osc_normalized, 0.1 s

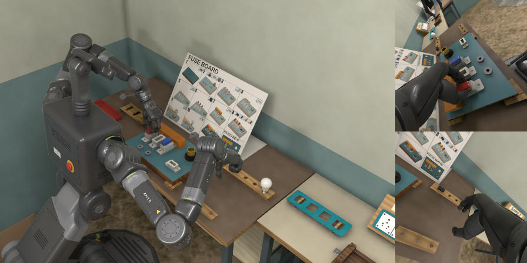R 358 -417 171, 0 1 -100, 100 -1 0, 49, tips 15 14 124, 24 79 126, 6 79 126, -10 40 66, -21 39 60. L 371 67 88, -6 2 -100, -7 100 2, 15, tips 15 -30 124, 24 -59 126, 7 -60 125, -10 -43 56, -22 -42 51. Base. Camera -507 -1193 1272, 53 58 -62, 74 -67 1

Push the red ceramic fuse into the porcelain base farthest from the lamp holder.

[0.000, 0.000, 0.000, 0.000, 0.000, 0.000, -0.03, 0.000, 0.000, 0.000, 0.000, 0.000, 0.000, 0.000, 0.000, 0.000, 0.000, 0.000, 0.000, 0.000, 0.000, 0.000, -0.004, 0.002, -0.015, -0.015, 0.000, -0.001, 0.99, 0.000, 0.000, 0.000, 0.000, 0.000, 0.000, 0.000, 0.000, 0.000, 0.000, 0.000, 0.000, 0.000, 0.000, 0.000, 0.000, 0.000, 0.000]
